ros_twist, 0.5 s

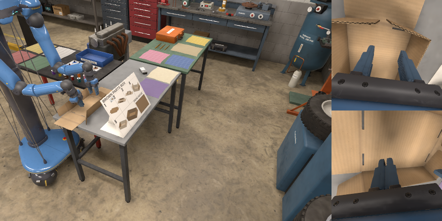R 524 59 77, 3 35 -94, -37 88 32, 4. L 512 218 87, 8 1 -100, 100 3 9, 50. Base. Camera 1580 -881 1093, -29 72 -62, 91 42 6

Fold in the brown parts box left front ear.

right_twist: {linear: {x: 0.036, y: -0.030, z: 0.031}, angular: {x: -0.20, y: -0.19, z: 0.48}}
right_gripper: {position: 0.009}
left_twist: {linear: {x: -0.020, y: -0.013, z: -0.105}, angular: {x: 0.00, y: 0.14, z: 0.00}}
left_gripper: {position: 0.050}
cmd_vel: {linear: {x: 0.000, y: 0.000}, angular: {z: 0.000}}
